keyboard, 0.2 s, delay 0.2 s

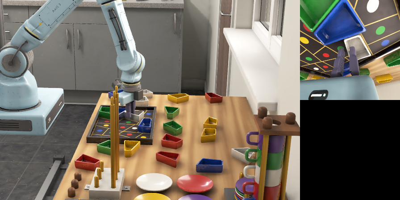R -60 641 1715, 1 100 2, 59 -2 81, 13. Base. Camera 678, 0 33 95, 100 -1 0

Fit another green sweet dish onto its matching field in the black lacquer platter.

> d8 r8 w4 e3
